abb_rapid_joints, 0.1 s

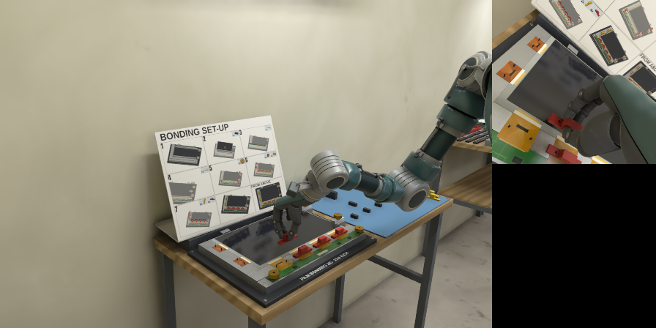R joints 22 9 -29 99 -18 -105 70, 538 -124 85, -1 1 -100, 64 -77 -1, 7, tips 15 38 124, 23 59 125, 6 60 125, -10 43 56, -22 41 51. Torso joints 784. Base. Camera 693 796 565, -5 -95 -30, -100 5 1
MoveAbsJ [21.9,9.2,-28.9,99.0,-18.0,-104.5,70.4], vmax, fine, tool0;
g_MoveTo 6.9;
Set_thumb [14.7,37.7,123.9];
Set_index [23.4,59.5,125.1];
Set_middle [6.2,59.7,124.7];
Set_ring [-10.1,43.3,55.8];
Set_little [-21.9,41.4,50.6];
Set_torso [784.1];
Set_base [0.0,0.0,0.0];

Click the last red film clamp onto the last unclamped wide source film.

MoveAbsJ [25.7,3.4,-31.2,90.4,-20.7,-103.1,73.2], vmax, fine, tool0;
g_MoveTo 0.0;
Set_thumb [16.0,54.9,117.6];
Set_index [22.3,50.0,121.4];
Set_middle [5.7,50.7,120.8];
Set_ring [-10.2,43.6,55.6];
Set_little [-21.2,40.5,51.1];
